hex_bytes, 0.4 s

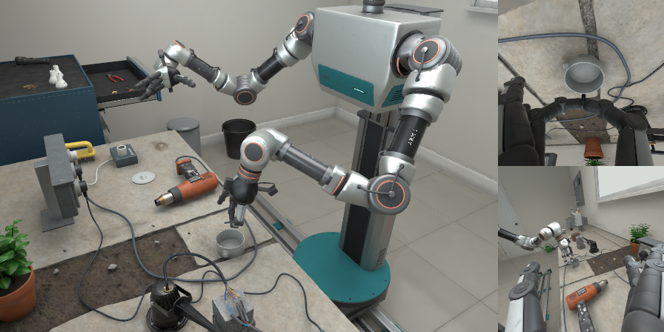R -266 391 1198, 25 7 -97, -97 10 -24, 126, tips 0 -76 145, 23 102 130, 0 74 147, -23 102 130. L -48 635 791, -31 95 -5, 17 1 -99, 0, tips 0 12 129, 23 -87 140, 0 -5 131, -23 -87 140. Base. Camera 729, 0 50 86, 100 0 0

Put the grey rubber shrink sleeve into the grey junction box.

8008008008008008000008008008008008008008008008008008008008147FF871800800800FFC800800800800800800800800800800800800800800800
